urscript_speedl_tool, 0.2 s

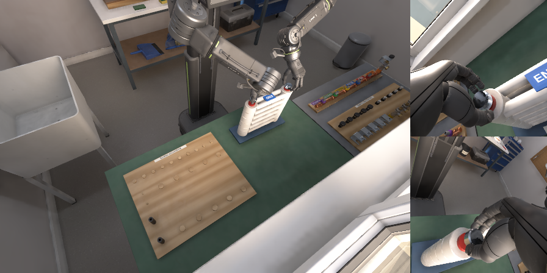R 213 596 580, -1 100 0, 25 0 97, 23, tips 11 19 104, 20 53 105, 5 55 105, -8 36 47, -18 35 43. L 388 609 670, -1 100 0, -60 -1 80, 37, tips 13 -15 104, 20 -63 105, 5 -65 105, -8 -34 55, -18 -33 50. Base. Camera 1642, 2 84 54, 100 -2 0

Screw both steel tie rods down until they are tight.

speedl(in_tool([0.003, 0.000, 0.009, 0.00, 0.00, 0.00]), a=5) # right
rq_move(230) # right
set_thumb([0.000, 0.000, 0.000]) # right
set_index([0.000, 0.000, 0.000]) # right
set_middle([0.000, 0.000, 0.000]) # right
set_ring([0.000, 0.000, 0.000]) # right
set_little([0.000, 0.000, 0.000]) # right
speedl(in_tool([0.000, 0.000, 0.000, 0.00, 0.00, 0.00]), a=5) # left
rq_move(140) # left
set_thumb([0.000, 0.000, 0.000]) # left
set_index([0.000, 0.000, 0.000]) # left
set_middle([0.000, 0.000, 0.000]) # left
set_ring([0.000, 0.000, 0.000]) # left
set_little([0.000, 0.000, 0.000]) # left
set_base([0.000, 0.000, 0.00])
